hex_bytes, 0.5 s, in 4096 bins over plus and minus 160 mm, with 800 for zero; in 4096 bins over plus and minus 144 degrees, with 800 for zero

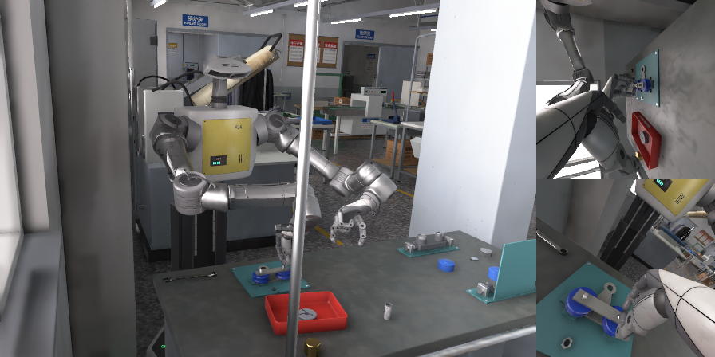R 78 615 1289, -1 100 0, -34 -1 94, 0, tips 18 39 122, 19 62 124, 7 48 68, -11 46 61. L 272 525 1270, -11 64 -76, 99 4 -10, 43, tips 12 -10 134, 16 -91 135, 7 -47 80, -11 -43 71. Camera 678, 1 25 97, 100 -4 0

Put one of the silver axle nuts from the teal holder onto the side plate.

803802822800800800FFF80080080080080080080080080080080080080080180080080080094F800800800800800800800800800800800800
